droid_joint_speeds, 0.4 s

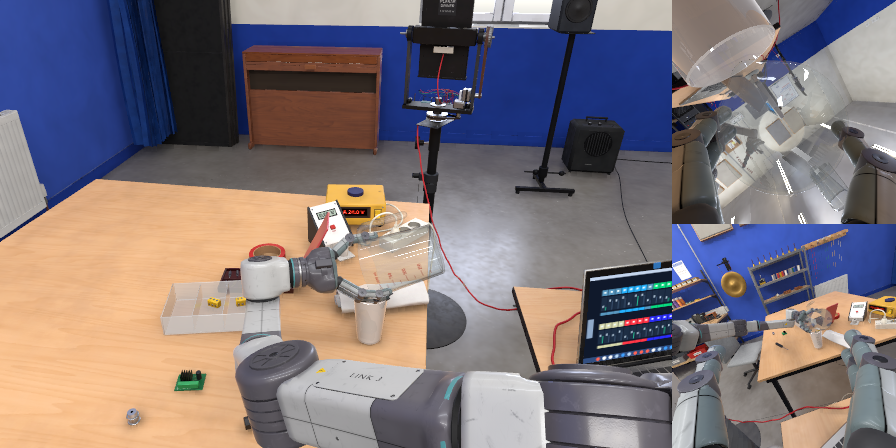R joints 39 39 -20 120 -72 57 -116, 467 -32 395, 12 99 -12, 95 -14 -27, 126, tips 0 -75 146, 12 74 147, -12 74 147. L joints 52 59 -54 49 -13 84 -57, 651 449 190, 36 -93 -4, 76 27 59, 109, tips 0 62 146, 12 -65 147, -12 -62 147. Torso joints 196. Camera -198 423 740, 87 11 -47, 13 -99 0

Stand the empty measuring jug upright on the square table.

[0.00, 0.00, 0.00, 0.00, 0.00, 0.00, 0.00, 0.00, 0.000, 0.000, 0.000, 0.000, 0.000, 0.000, 0.000, 0.000, 0.000, 0.00, 0.10, 0.00, 0.17, -0.08, -0.12, 0.04, 0.25, 0.000, 0.000, 0.000, 0.000, 0.000, 0.000, 0.000, 0.000, 0.000, 0.000]
